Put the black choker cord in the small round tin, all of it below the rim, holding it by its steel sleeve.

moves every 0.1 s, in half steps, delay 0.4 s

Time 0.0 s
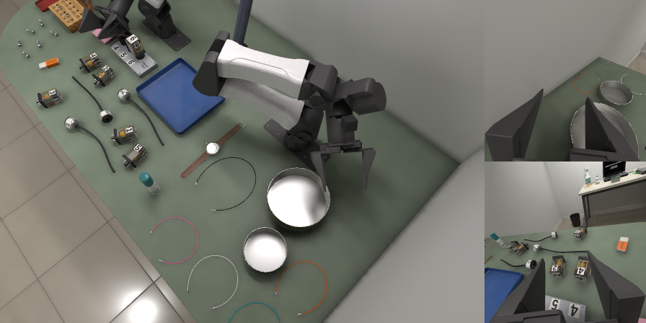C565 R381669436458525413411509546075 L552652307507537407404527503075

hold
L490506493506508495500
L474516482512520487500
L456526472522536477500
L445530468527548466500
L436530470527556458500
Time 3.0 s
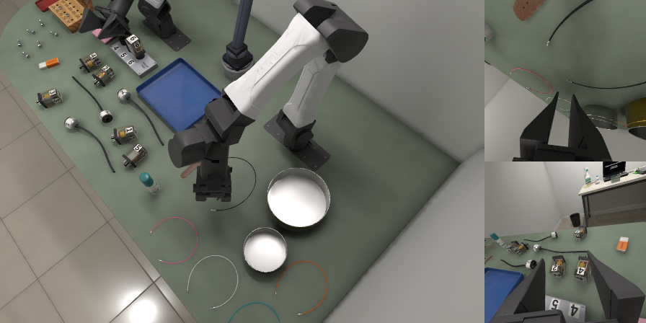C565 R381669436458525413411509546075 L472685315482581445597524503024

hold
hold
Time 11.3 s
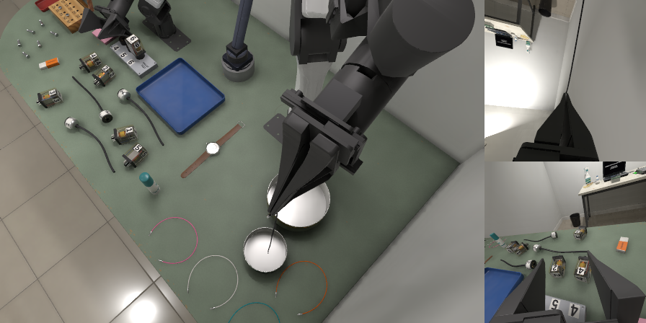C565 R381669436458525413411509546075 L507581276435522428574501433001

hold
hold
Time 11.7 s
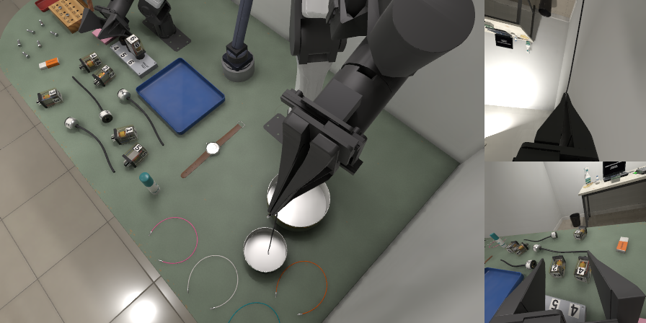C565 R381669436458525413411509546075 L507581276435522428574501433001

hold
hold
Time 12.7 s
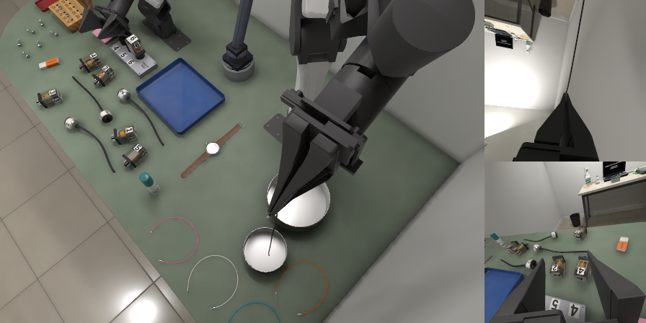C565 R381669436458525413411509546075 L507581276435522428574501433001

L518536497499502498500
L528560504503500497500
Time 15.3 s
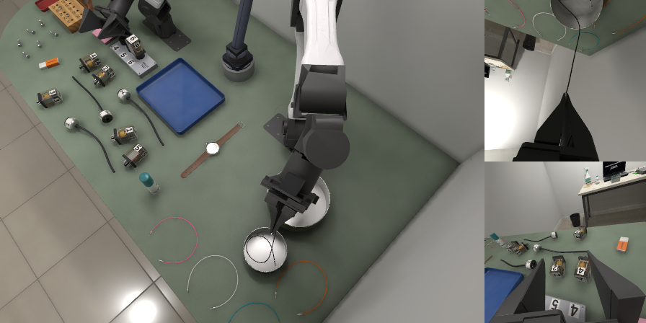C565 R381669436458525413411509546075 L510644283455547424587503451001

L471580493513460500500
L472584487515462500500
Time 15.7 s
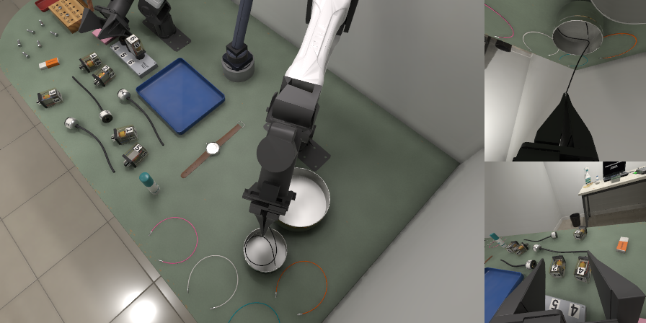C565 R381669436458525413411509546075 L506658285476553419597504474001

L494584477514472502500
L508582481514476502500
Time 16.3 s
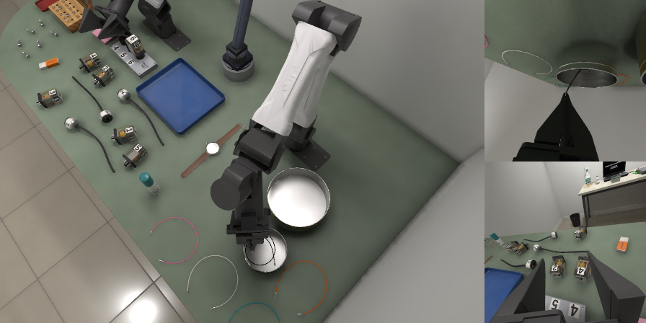C565 R381669436458525413411509546075 L500682279503564423599507509001

L508522500
hold
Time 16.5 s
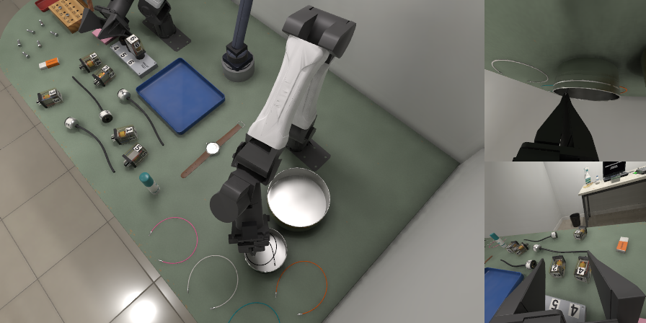C565 R381669436458525413411509546075 L502687278505566425599507513001

hold
hold
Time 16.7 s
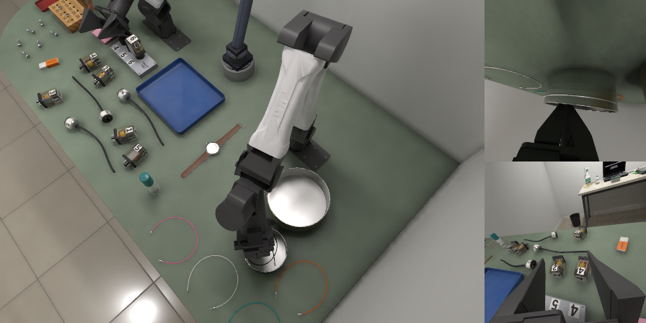C565 R381669436458525413411509546075 L504691277507568427598507516001

hold
hold
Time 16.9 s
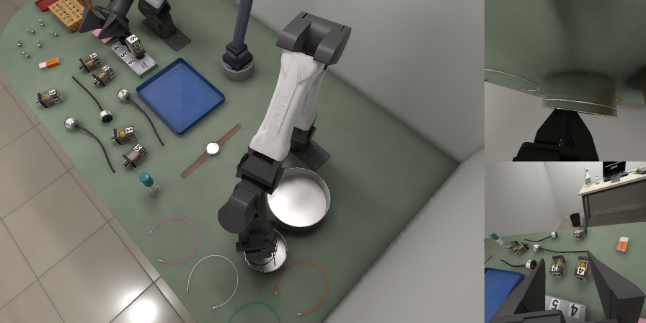C565 R381669436458525413411509546075 L504692277506568427598508516001

hold
hold
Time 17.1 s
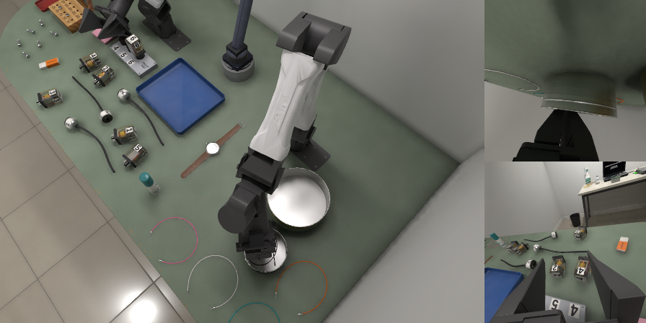C565 R381669436458525413411509546075 L504692277506568427598508516001

hold
hold
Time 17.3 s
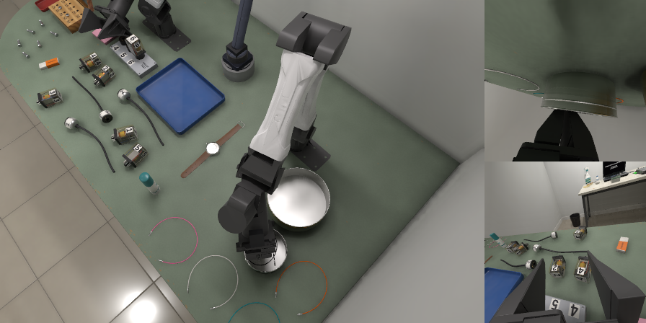C565 R381669436458525413411509546075 L504692277506568427598508516001

hold
hold
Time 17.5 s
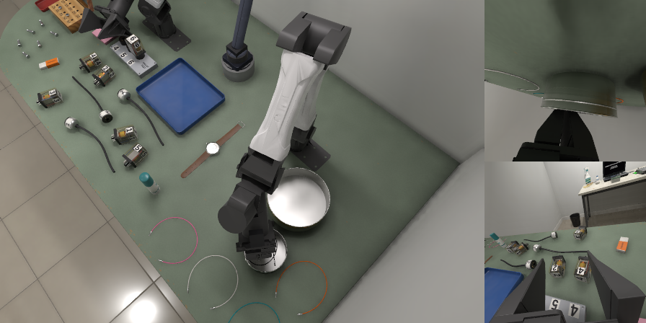C565 R381669436458525413411509546075 L504692277506568427598508516001

hold
hold
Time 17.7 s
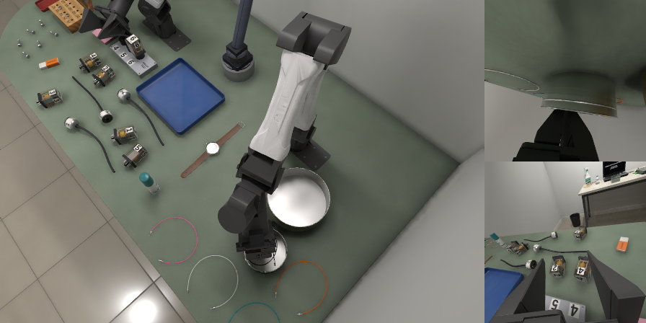C565 R381669436458525413411509546075 L504692277506568427598508516001

hold
hold
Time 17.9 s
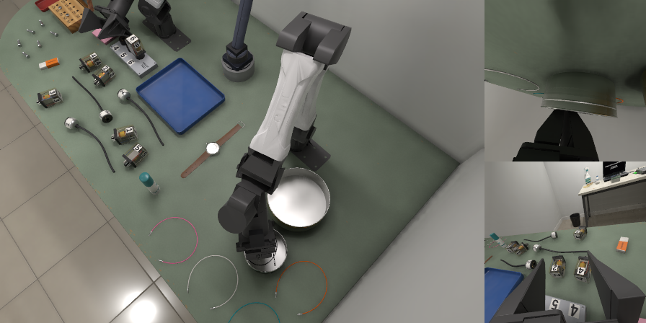C565 R381669436458525413411509546075 L504692277506568427598508516001

hold
hold
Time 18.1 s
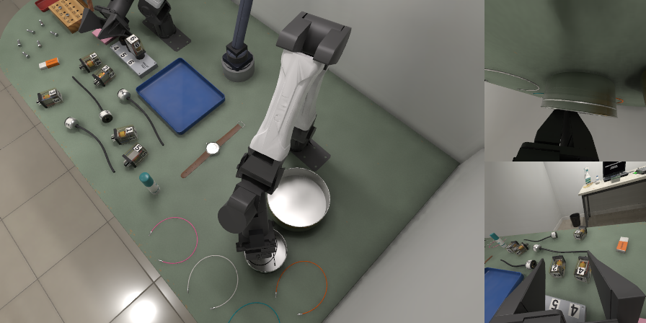C565 R381669436458525413411509546075 L504692277506568427598508516001

hold
L503508503502500501511
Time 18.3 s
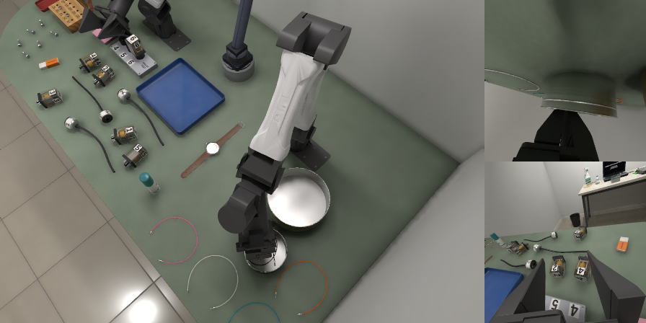C565 R381669436458525413411509546075 L504692277506568427598508516001

hold
L501508502
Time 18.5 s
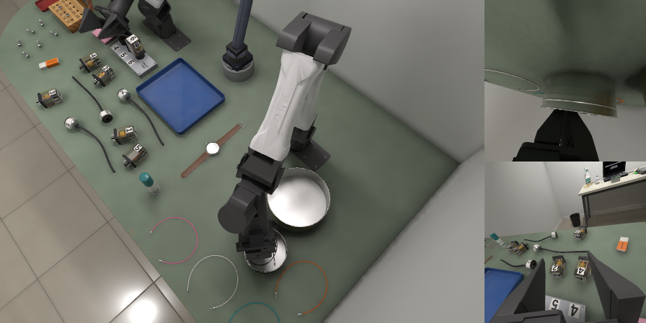C565 R381669436458525413411509546075 L504692277506568427598508516001

L501508502
L501506502
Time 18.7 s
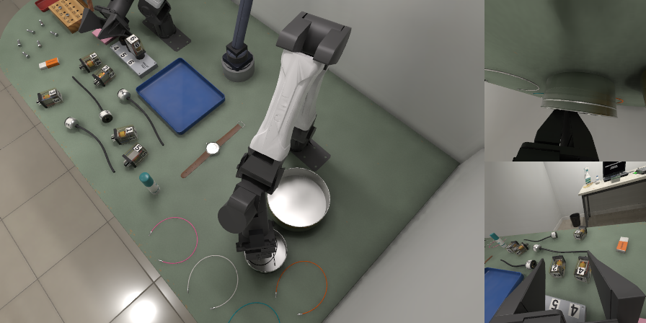C565 R381669436458525413411509546075 L505692277506568427598508516012

L501496502
L501482504
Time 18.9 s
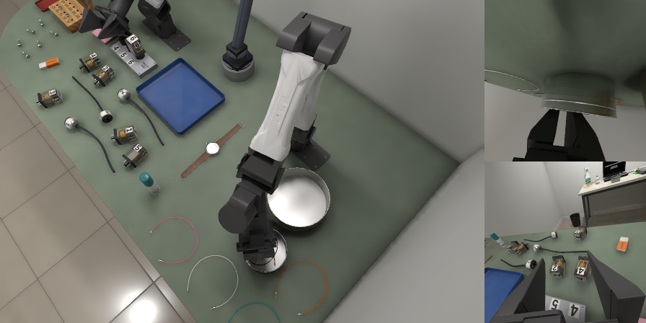C565 R381669436458525413411509546075 L505692277506568427598508516012

L501460502
L499430498498500501503
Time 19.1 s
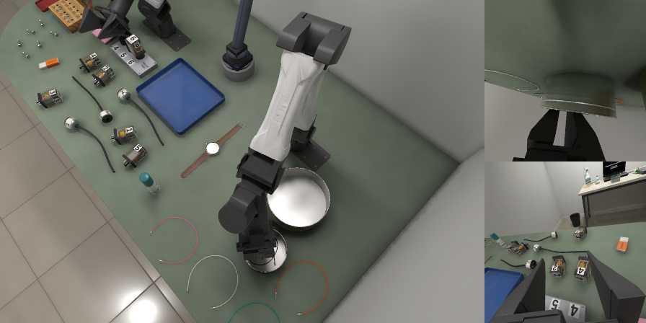C565 R381669436458525413411509546075 L505692277506568427598508516012

L498398501494500500500
L502382515493498496523
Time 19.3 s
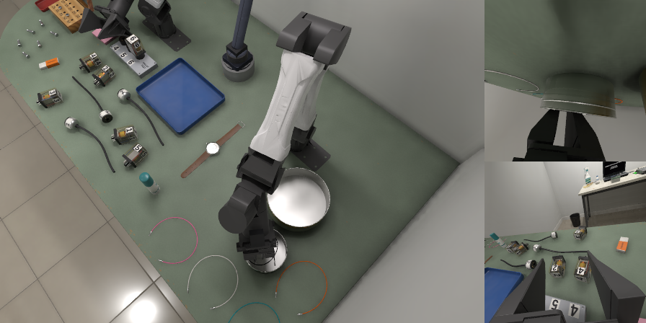C565 R381669436458525413411509546075 L505692277507568427598507516012

L508384534492498491500
L511400547491500489506
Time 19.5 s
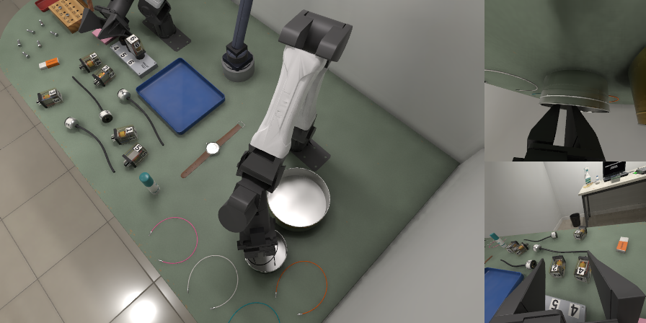C565 R381669436458525413411509546075 L505689278507570429599506516012

L514428548493500489500
L515452538
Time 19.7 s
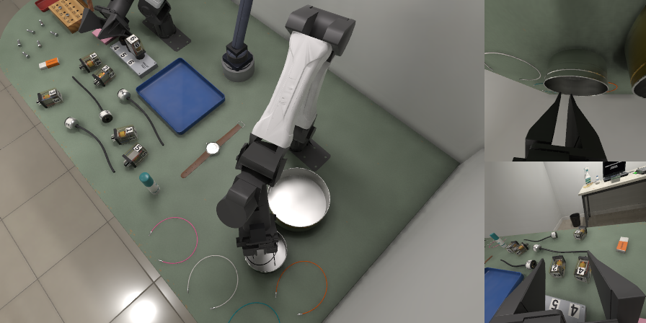C565 R381669436458525413411509546075 L505680279508569428599506516026

L510472522
hold
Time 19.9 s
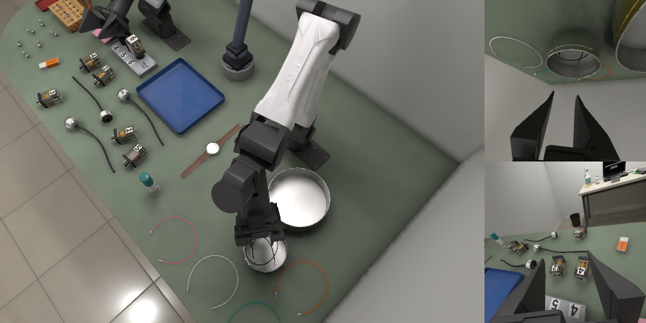C565 R381669436458525413411509546075 L506670282510567426599503516043

hold
hold
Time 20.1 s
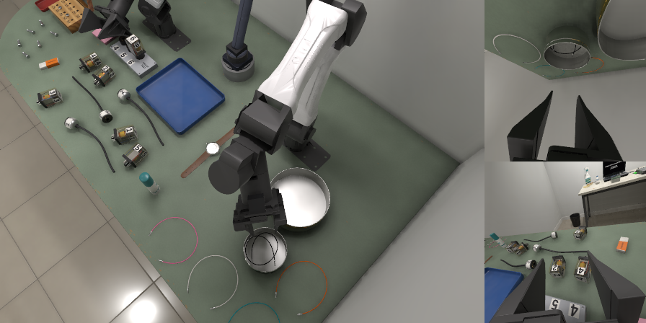C565 R381669436458525413411509546075 L507665287512565425599500515043

hold
hold
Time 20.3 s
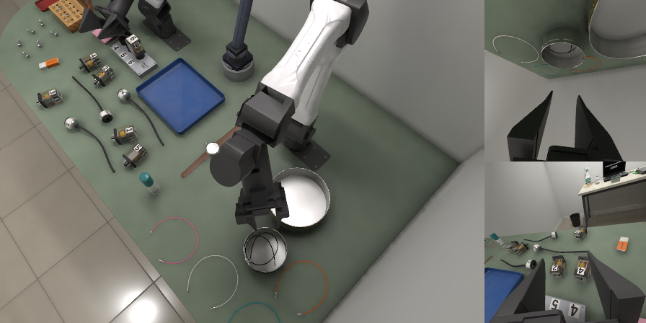C565 R381669436458525413411509546075 L508663289512565425599499516043

hold
hold
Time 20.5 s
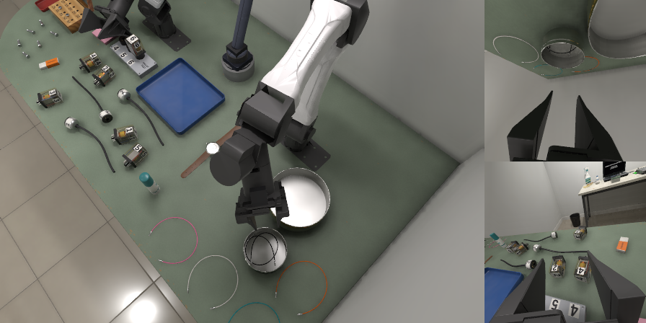C565 R381669436458525413411509546075 L508663289512565425599499516043

hold
hold
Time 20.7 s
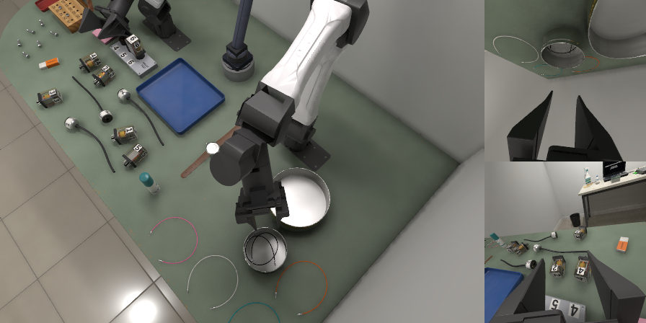C565 R381669436458525413411509546075 L508663289512565425599499516043

hold
hold
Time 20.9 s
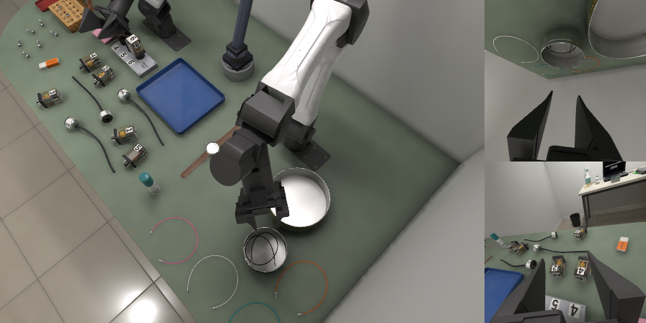C565 R381669436458525413411509546075 L508663289512565425599499515043

hold
hold
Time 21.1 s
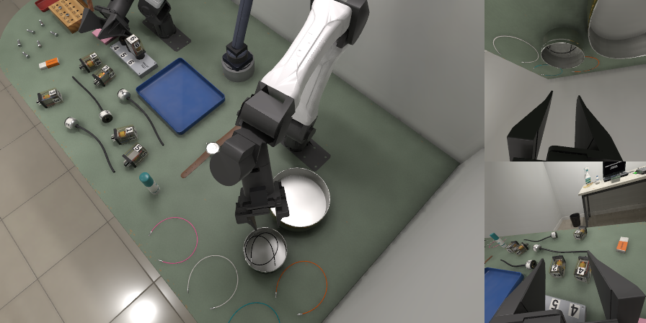C565 R381669436458525413411509546075 L508663289512565425599499515043

hold
hold
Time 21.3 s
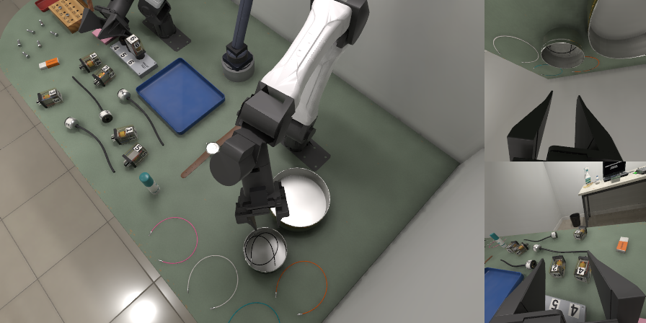C565 R381669436458525413411509546075 L508663289512565425599499515043

hold
hold
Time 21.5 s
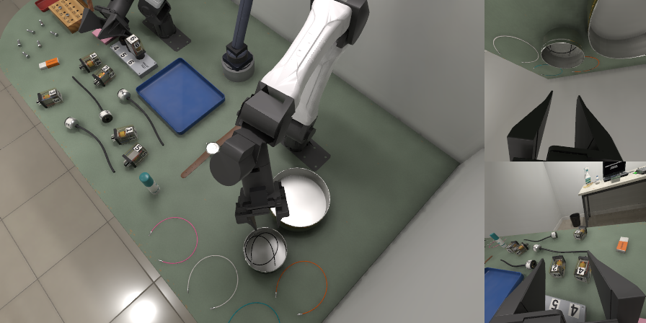C565 R381669436458525413411509546075 L508663289512565425599499515043

hold
hold
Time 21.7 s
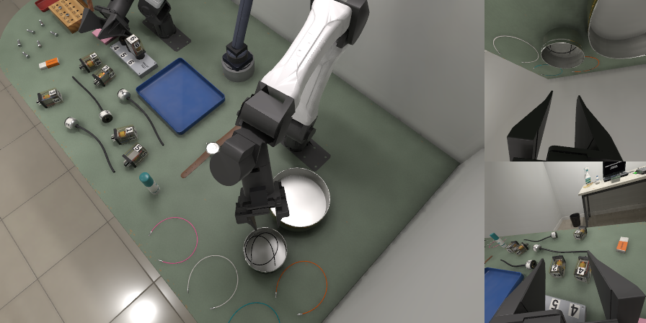C565 R381669436458525413411509546075 L508663289512565425599499515043

hold
hold
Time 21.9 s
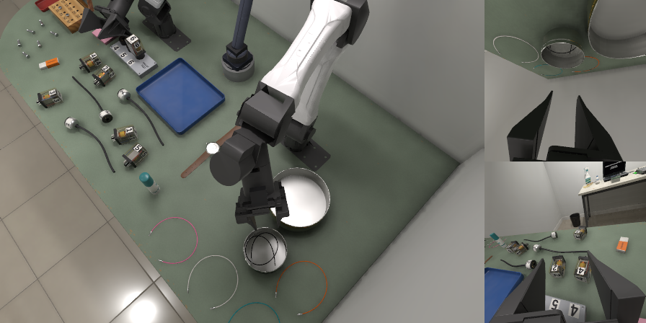C565 R381669436458525413411509546075 L508663289512565425599499515043

hold
hold
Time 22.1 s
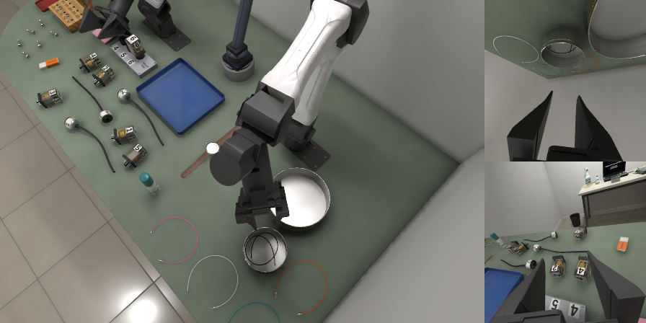C565 R381669436458525413411509546075 L508663289512565425599499515043

hold
hold
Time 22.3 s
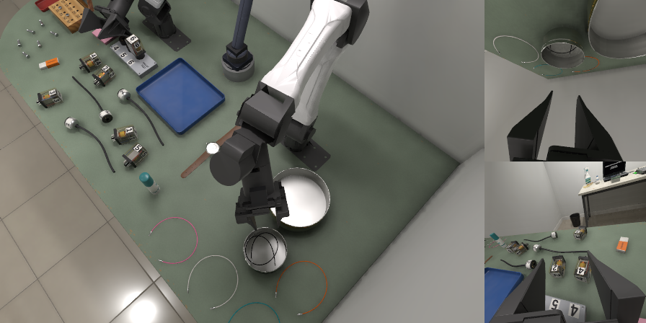C565 R381669436458525413411509546075 L508663289512565425599499515043

hold
hold
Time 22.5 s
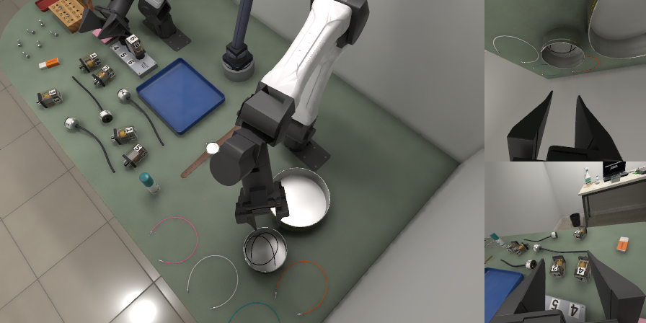C565 R381669436458525413411509546075 L508663289512565425599499515043

hold
hold
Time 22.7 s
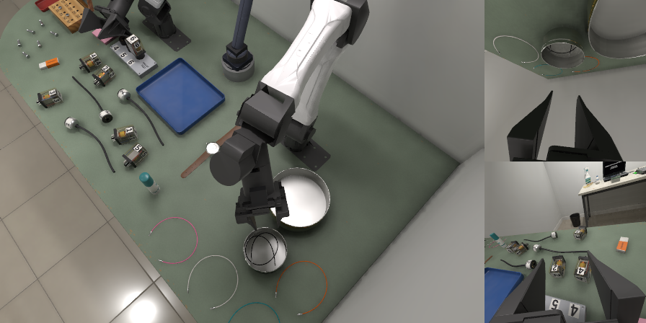C565 R381669436458525413411509546075 L508663289512565425599499515043

hold
hold
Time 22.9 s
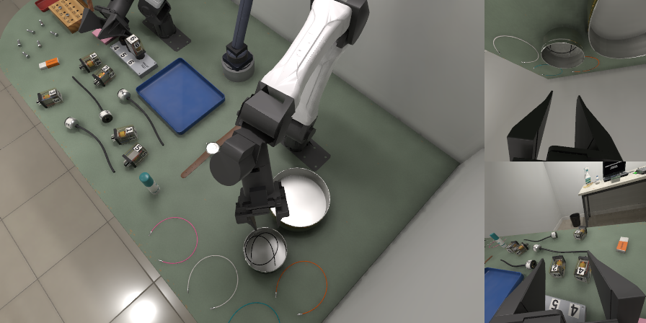C565 R381669436458525413411509546075 L508663289512565425599499515043

hold
hold
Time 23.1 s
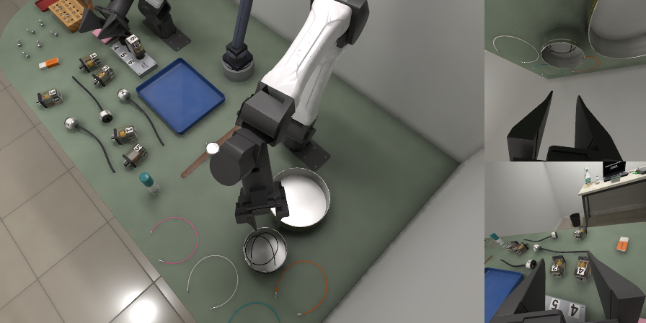C565 R381669436458525413411509546075 L508663289512565425599499515043

hold
hold
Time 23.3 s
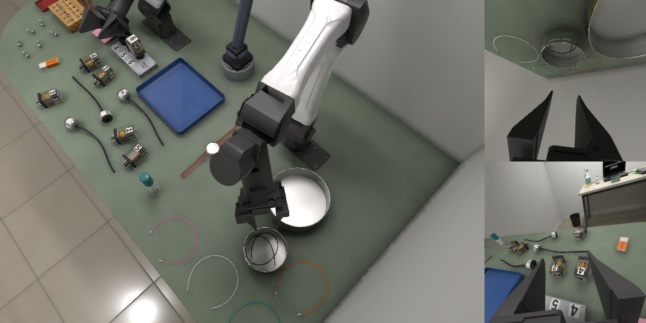C565 R381669436458525413411509546075 L508663289512565425599499515043

hold
hold
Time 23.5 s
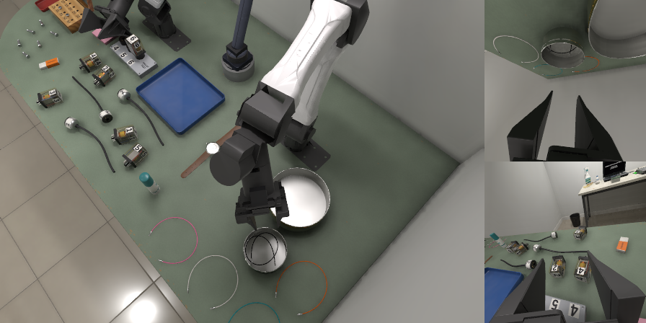C565 R381669436458525413411509546075 L508663289512565425599499515043

hold
hold
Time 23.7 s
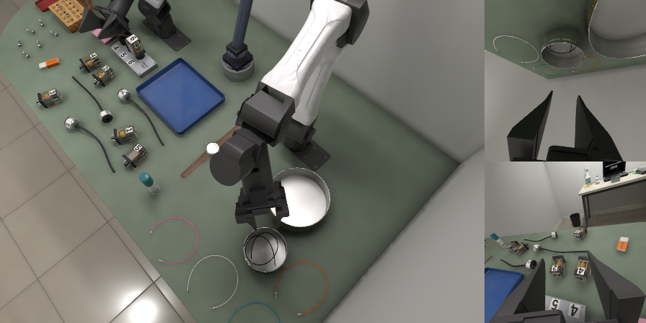C565 R381669436458525413411509546075 L508663289512565425599499515043

done
